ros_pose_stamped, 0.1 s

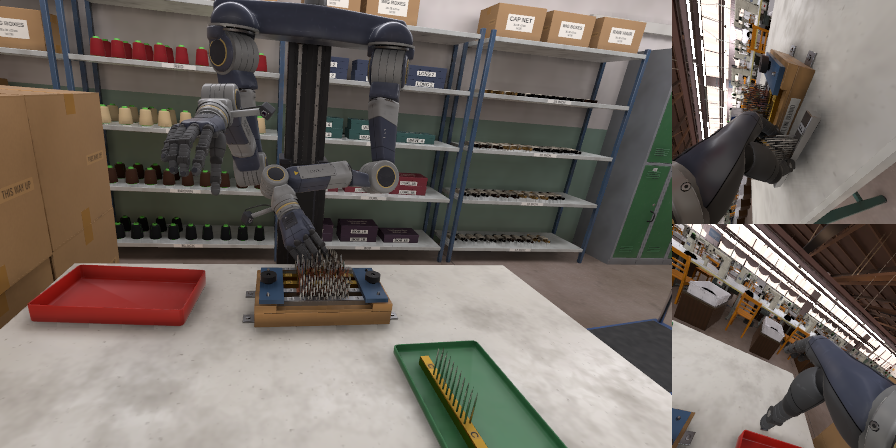R 536 -214 262, 50 0 -87, 86 -16 49, 96, tips 15 -12 123, 21 106 124, 4 106 125, -13 107 122, -28 104 102. L 386 -4 27, 12 57 -81, -99 10 -8, 10, tips 14 -32 125, 21 -58 126, 4 -57 126, -13 -54 122, -29 -54 109. Base. Camera 1179 -99 417, -93 17 -33, 15 99 8
right_pose: {position: {x: 0.5356, y: -0.2135, z: 0.2623}, orientation: {x: 0.735, y: 0.627, z: 0.197, w: 0.167}}
right_gripper: {position: 0.0960}
right_thumb: {thumb_x: 0.0149, thumb_y: -0.0120, thumb_z: 0.1231}
right_index: {index_x: 0.0211, index_y: 0.1057, index_z: 0.1242}
right_middle: {middle_x: 0.0040, middle_y: 0.1063, middle_z: 0.1253}
right_ring: {ring_x: -0.0125, ring_y: 0.1067, ring_z: 0.1216}
right_little: {little_x: -0.0281, little_y: 0.1044, little_z: 0.1022}
left_pose: {position: {x: 0.3861, y: -0.0040, z: 0.0265}, orientation: {x: -0.647, y: 0.699, z: 0.177, w: 0.249}}
left_gripper: {position: 0.0101}
left_thumb: {thumb_x: 0.0144, thumb_y: -0.0324, thumb_z: 0.1249}
left_index: {index_x: 0.0206, index_y: -0.0583, index_z: 0.1261}
left_middle: {middle_x: 0.0044, middle_y: -0.0566, middle_z: 0.1256}
left_ring: {ring_x: -0.0128, ring_y: -0.0541, ring_z: 0.1222}
left_little: {little_x: -0.0288, little_y: -0.0542, little_z: 0.1090}
base: {forward: 0.0000, left: 0.0000, turn_left: 0.000}

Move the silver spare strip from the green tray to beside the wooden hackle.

right_pose: {position: {x: 0.5354, y: -0.2136, z: 0.2623}, orientation: {x: 0.735, y: 0.627, z: 0.197, w: 0.167}}
left_pose: {position: {x: 0.3860, y: -0.0043, z: 0.0204}, orientation: {x: -0.647, y: 0.699, z: 0.176, w: 0.248}}
left_gripper: {position: 0.0000}
left_thumb: {thumb_x: 0.0129, thumb_y: -0.0520, thumb_z: 0.1179}
left_index: {index_x: 0.0198, index_y: -0.0432, index_z: 0.1203}
left_middle: {middle_x: 0.0042, middle_y: -0.0557, middle_z: 0.1253}
left_ring: {ring_x: -0.0118, ring_y: -0.0503, ring_z: 0.1204}
left_little: {little_x: -0.0282, little_y: -0.0537, little_z: 0.1088}
base: {forward: 0.0001, left: 0.0001, turn_left: 0.000}
